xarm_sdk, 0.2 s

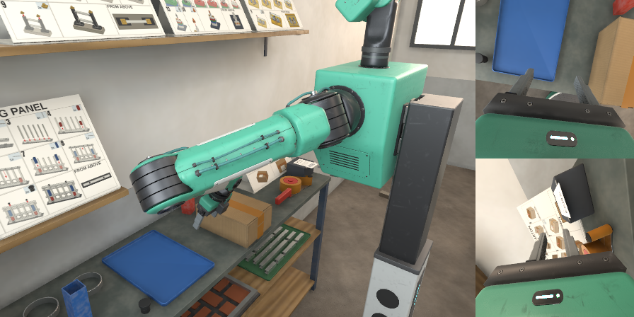R 418 -546 926, 98 -13 -17, -14 21 -97, 32. L 431 290 994, 44 3 -90, 5 -100 -1, 80. Base. Camera -259 976 1619, 58 -72 -39, -78 -63 1
right.set_servo_cartesian([417.5, -545.8, 925.6, -99.8, 11.1, -99.3])
right.set_gripper_position(246)
left.set_servo_cartesian([430.7, 289.9, 993.9, -179.6, -25.9, 3.0])
left.set_gripper_position(617)
base.move(0.0, 0.0, 0.0)

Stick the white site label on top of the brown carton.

right.set_servo_cartesian([411.4, -589.9, 907.7, -100.5, 0.6, -89.8])
left.set_servo_cartesian([430.8, 289.8, 993.9, -179.6, -25.9, 3.0])
base.move(0.1, 0.1, 0.0)
